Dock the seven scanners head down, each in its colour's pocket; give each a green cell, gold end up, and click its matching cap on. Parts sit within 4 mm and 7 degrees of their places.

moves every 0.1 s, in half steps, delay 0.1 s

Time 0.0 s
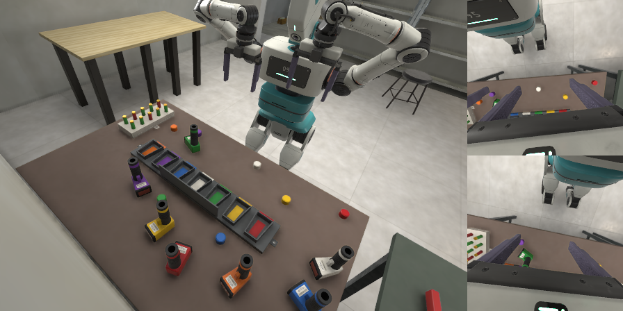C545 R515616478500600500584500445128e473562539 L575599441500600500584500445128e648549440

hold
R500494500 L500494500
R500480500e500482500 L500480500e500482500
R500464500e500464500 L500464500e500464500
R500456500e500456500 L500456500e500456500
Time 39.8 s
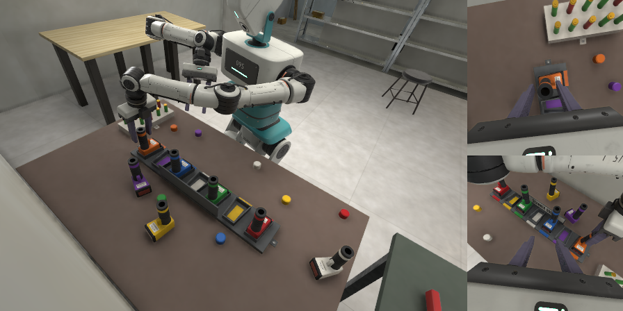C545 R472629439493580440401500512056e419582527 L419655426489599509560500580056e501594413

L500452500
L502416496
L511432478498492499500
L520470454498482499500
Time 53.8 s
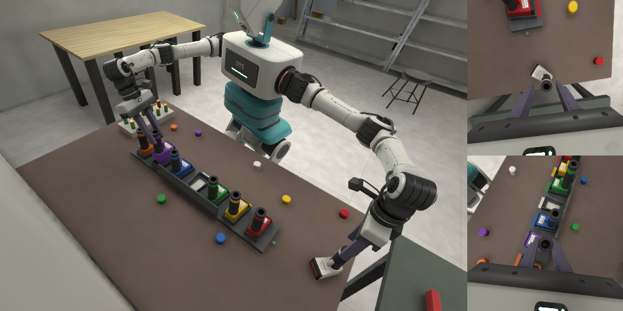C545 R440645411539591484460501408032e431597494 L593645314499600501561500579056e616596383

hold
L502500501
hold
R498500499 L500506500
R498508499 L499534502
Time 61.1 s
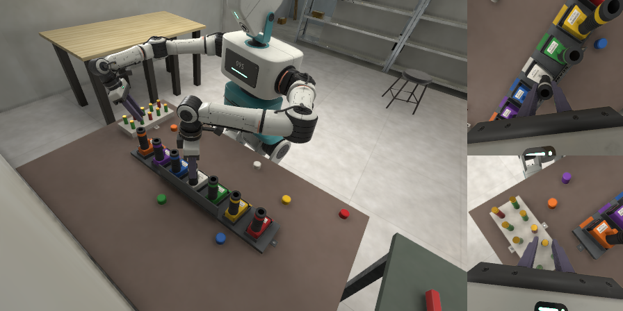C545 R403666473542591506514500401036e418605531 L476655383499600500513500401034e551586372

hold
R500500500500500500464 L500502500499500502523
hold
hold
hold
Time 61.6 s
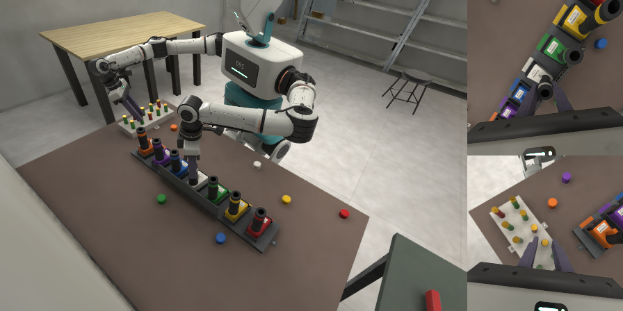C545 R403666473542591506514500401019e418605531 L476656383499600499513500401056e551586372

hold
hold
R500480500 L500474500
R500448500 L500428500
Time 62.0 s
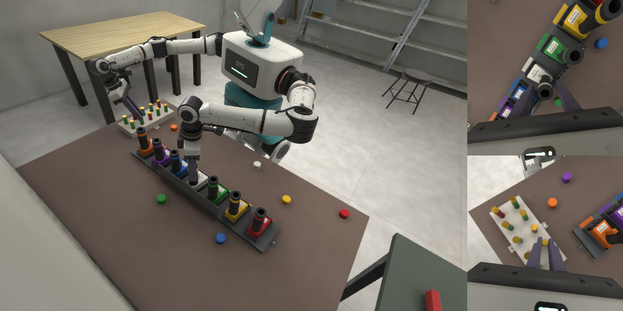C545 R403665473542591506514500401016e418604531 L476654383499600499513500401057e551585372

R510434489500504500500e495458496 L511418505501496498500
R528448469503512499500 L526452515503492495500e513478502
R544458446503518499500 L544486524503486490500e521486497
R557456428500522500500 L560498532503480488500e529492494
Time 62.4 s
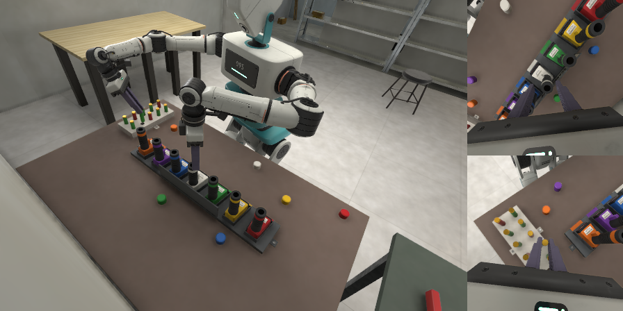C545 R407654469542591504508501400016e417598531 L480642385501600500517500401057e553581373

R564452422498526499500 L570510539504476487500e537498493
R567448421498528499500 L572522539504476487500
R565450421498528499500 L568530538504478487500
R564450420500528500500 L568536538506478487500
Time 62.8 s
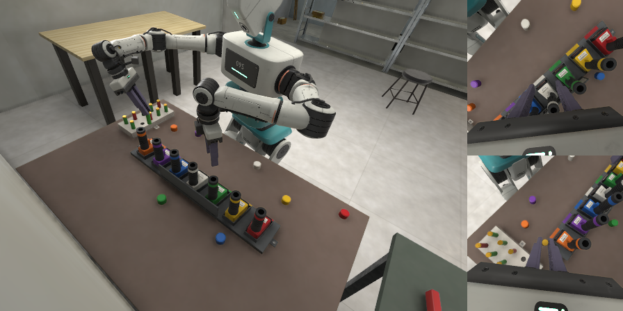C545 R421643452542591496489500401016e418595525 L495645393510599504534500406057e560580372

R563450422501528498500 L567538537506476487500
R564448420498526499500 L566538539506476487500
R563450422498526499500 L566536539508478488500
R564450422500528500500 L564536538508478488500
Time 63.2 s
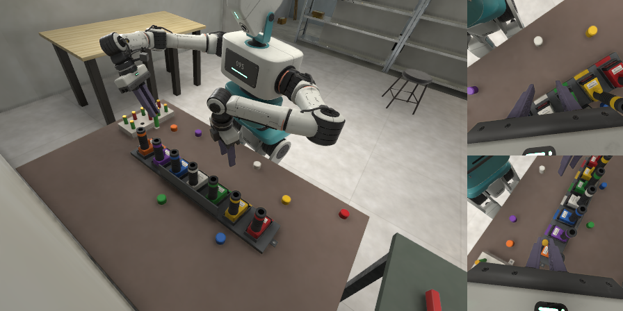C545 R435632434540591487469501405016e421590516 L509654402517598510550500413057e567584370

R565454421500528500500 L564536538508478488500e538514499
R565462416498528499500 L565536540508478488500e540516500
R566474414498528499500 L563536540509478491500e548518501
R569488413500528500500 L564536538509478491500
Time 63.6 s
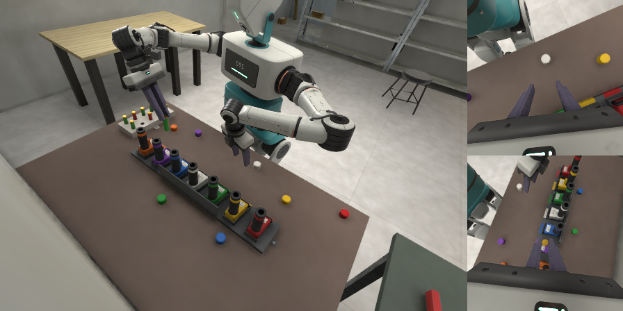C545 R451623414537591479447501415016e429582501 L525663411523595521566500425057e579589370

R571498414499528502500 L564536538509476491500
R569502413497528501500 L563536540511476492500
R569508413498526499500 L554532535511480492500
R568520415498526499500 L539524526507486495500
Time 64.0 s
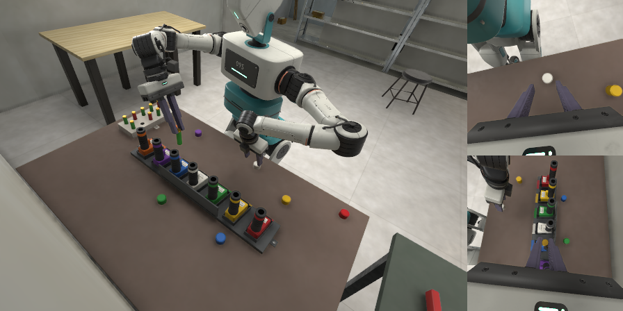C545 R467623395531591472431501427016e440580487 L539670420524592531578501437057e591595372

R557528428497524501500 L524514514504492495500
R541526449499520502500 L510504507
R522518468500512500500
hold
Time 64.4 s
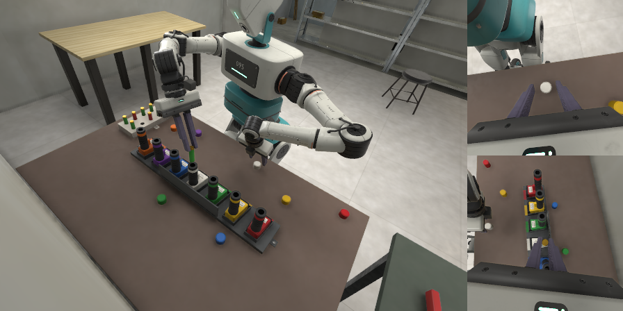C545 R477628383526591468421501438016e450581478 L542672422525591534580501440057e594596372

R501502498
hold
hold
R499506502 L501522498500500500494
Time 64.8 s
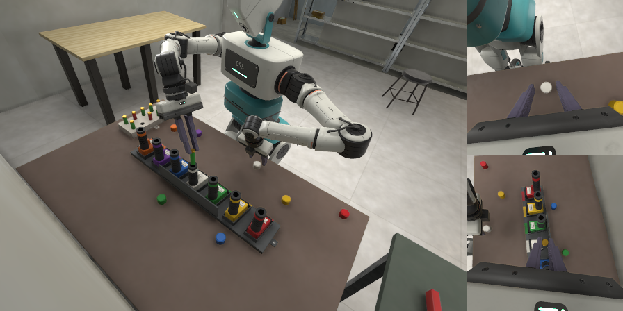C545 R477629383526591467421501438016e450581478 L542672422525591534580501440057e593596372

R499512502497500501500 L503544499
R499520502 L503542499
R499520502500500500500 L500528500
R498514499 L500516500
